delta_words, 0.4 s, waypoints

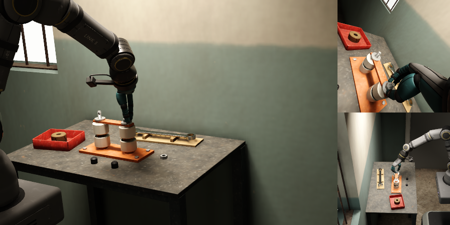R -137 414 1374, 0 100 -1, 7 1 100, 14, tips 10 26 104, 20 52 105, 5 54 105. Base. Camera 1319, -2 28 96, 100 6 0

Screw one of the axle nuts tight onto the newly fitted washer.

R left 2 tipaway 1 cw 38 close 14t504513497i499495499m500494498
